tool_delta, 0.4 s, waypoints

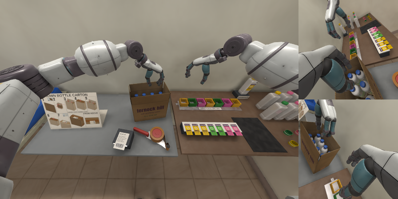R 302 370 558, 1 100 0, -63 0 77, 85, tips 21 5 153, 34 110 155, 9 111 155. L 35 406 550, 0 100 0, -96 0 -28, 38, tips 21 -29 153, 34 -87 155, 9 -86 154. Base. Head 0 46. Camera 1532, 0 72 70, 100 0 0

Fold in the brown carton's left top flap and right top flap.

R499501499500500500501t499500500i500500500m500500500 L499499498501500501504t500504501i500494500m500498501 B500500501 E501500
